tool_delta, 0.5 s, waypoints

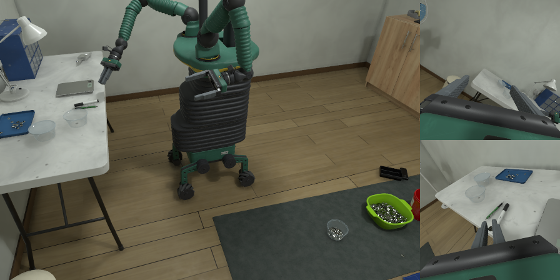R -629 773 1619, -37 61 -70, -88 0 47, 13. L -78 611 1213, -93 11 -35, -37 -33 87, 110. Base. Camera 1626, 0 59 80, 100 0 0

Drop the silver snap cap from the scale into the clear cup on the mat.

R499501500500500500498 L500502500500500500500 B386425669
